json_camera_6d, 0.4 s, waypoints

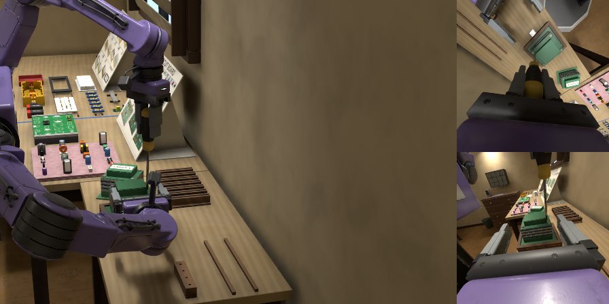R -205 93 1664, -27 -33 90, 96 -9 26, 94. L -184 -51 1702, -2 94 35, -78 -24 58, 31. Base. Camera 1591, 2 -94 -35
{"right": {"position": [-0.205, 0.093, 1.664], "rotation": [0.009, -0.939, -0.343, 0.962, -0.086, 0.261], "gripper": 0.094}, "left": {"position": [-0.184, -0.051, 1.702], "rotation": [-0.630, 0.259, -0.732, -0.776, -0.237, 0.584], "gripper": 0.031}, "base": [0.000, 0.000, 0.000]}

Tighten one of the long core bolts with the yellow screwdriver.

{"right": {"position": [-0.204, 0.093, 1.665], "rotation": [0.009, -0.940, -0.341, 0.961, -0.086, 0.262], "gripper": 0.094}, "left": {"position": [-0.183, -0.041, 1.704], "rotation": [-0.866, 0.161, -0.474, -0.501, -0.306, 0.810], "gripper": 0.000}, "base": [0.000, 0.000, 0.000]}
